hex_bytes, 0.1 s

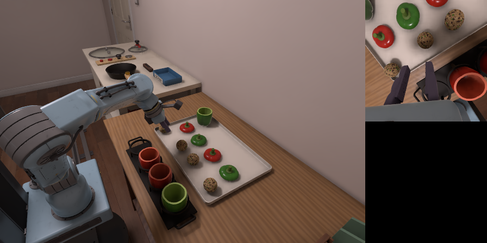R -60 465 591, 44 90 6, 12 0 -99, 31. Camera 587, 0 59 81, 100 0 0

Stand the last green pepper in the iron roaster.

8B973985580B7F37E291E
